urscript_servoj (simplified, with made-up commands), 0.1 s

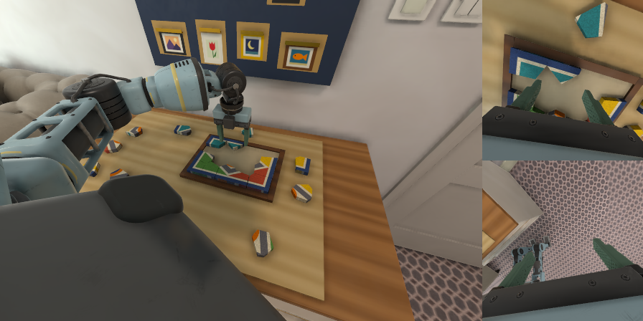R joints 39 122 12 108 126 -97 21, 376 -446 333, 0 0 -100, 0 -100 0, 110. L joints 110 62 -78 90 -96 91 56, 545 414 69, 1 0 -100, 47 -88 1, 78. Torso joints 334. Base. Head 43 46. Camera 197 55 476, 51 48 -71, 68 -73 0
right: servoj([0.6778, 2.1233, 0.2011, 1.8765, 2.1976, -1.6846, 0.3666])
right: rq_move(0)
left: servoj([1.9136, 1.0774, -1.3575, 1.5719, -1.6753, 1.5800, 0.9759])
left: rq_move(75)
set_torso([0.334])
set_base([0.000, 0.000, 0.0000])
set_head([0.7490, 0.7958])

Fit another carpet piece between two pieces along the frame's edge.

left: servoj([1.8943, 1.1759, -1.3373, 1.5087, -1.6666, 1.5749, 0.8487])
